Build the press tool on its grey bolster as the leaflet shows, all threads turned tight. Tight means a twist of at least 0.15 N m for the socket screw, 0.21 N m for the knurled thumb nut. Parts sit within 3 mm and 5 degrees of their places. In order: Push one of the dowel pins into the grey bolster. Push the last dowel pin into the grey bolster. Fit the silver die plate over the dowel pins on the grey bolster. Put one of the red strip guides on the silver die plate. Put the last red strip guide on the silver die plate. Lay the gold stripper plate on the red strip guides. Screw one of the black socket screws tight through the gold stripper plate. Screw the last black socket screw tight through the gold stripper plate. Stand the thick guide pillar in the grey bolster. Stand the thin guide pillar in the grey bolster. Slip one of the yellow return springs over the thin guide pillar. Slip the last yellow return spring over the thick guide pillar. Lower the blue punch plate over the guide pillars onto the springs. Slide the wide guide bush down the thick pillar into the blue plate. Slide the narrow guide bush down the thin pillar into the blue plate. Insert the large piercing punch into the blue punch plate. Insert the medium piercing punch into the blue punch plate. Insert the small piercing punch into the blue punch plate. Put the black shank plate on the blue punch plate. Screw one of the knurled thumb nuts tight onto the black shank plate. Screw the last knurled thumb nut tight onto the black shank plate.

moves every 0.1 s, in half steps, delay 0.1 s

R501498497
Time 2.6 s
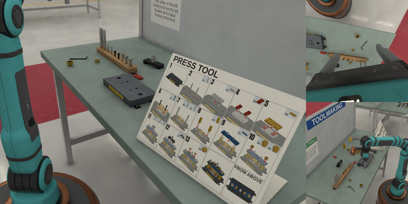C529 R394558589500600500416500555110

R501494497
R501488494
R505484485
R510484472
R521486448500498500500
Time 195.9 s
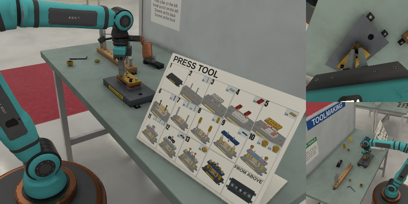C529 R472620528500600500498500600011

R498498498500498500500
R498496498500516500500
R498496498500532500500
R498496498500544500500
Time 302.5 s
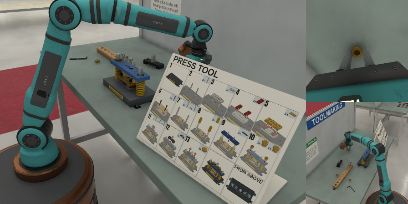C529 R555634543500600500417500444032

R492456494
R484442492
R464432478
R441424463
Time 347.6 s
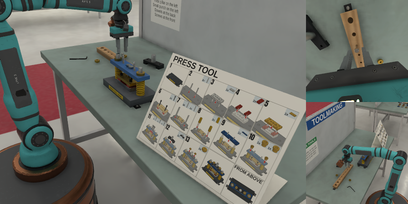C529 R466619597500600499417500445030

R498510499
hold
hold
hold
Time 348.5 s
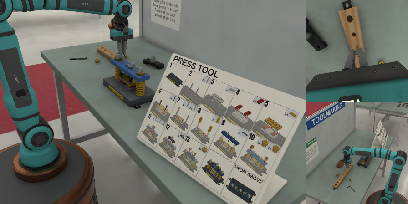C529 R466622597500600500417500445013

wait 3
R498486499
R498470499
R498452499
R499438497
R500428486
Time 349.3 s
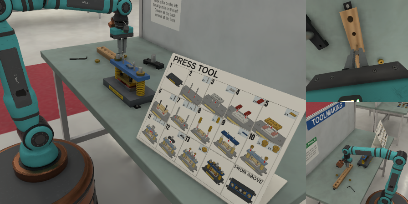C529 R466619597500600501417500445013

R504422469
R508418441
R512416412
R517414380
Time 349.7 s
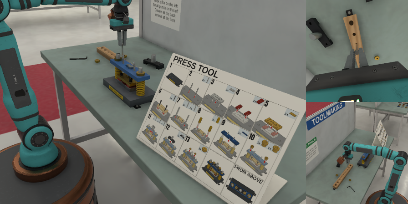C529 R466607594500600501417500445013

R521416356
R525420339
R525422330
R526430326
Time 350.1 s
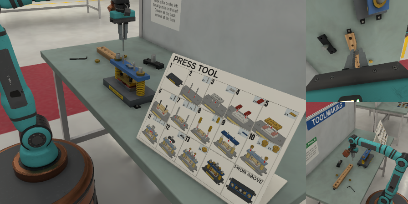C529 R470594573500600502417501444013

R526436326
R523450333
R521462344
R516486370
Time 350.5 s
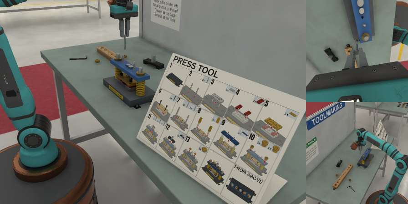C529 R474584546500600502417501444013

R515508397
R509532432
R505548460
R500554481
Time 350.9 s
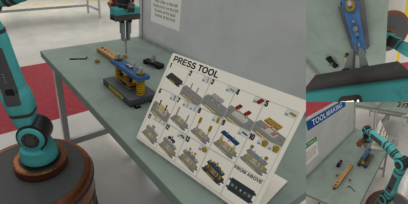C529 R477584528500600501417500445013

R498552492
R498536496
hold
hold
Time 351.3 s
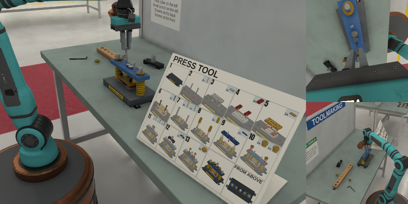C529 R477592526500600500417500445013

hold
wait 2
R497498501
R496500502
R496504502
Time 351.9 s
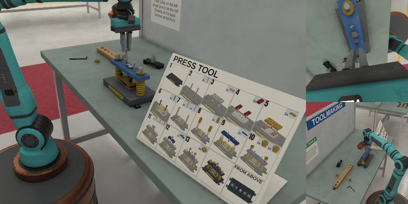C529 R477593526500600500417500445013

R497508501
R498510499
R498510499
R498512499
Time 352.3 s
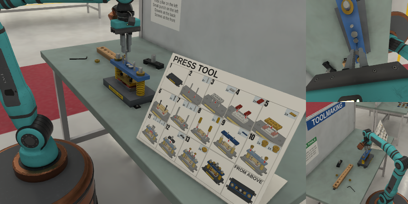C529 R477595526500600500417500445013

R498512499
R498512499
R498512499
R498514499
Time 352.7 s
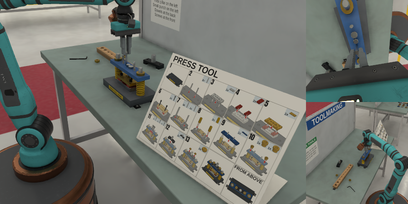C529 R477597526500600500417500445013

R498514499
R498512499
R498512499
R498512499
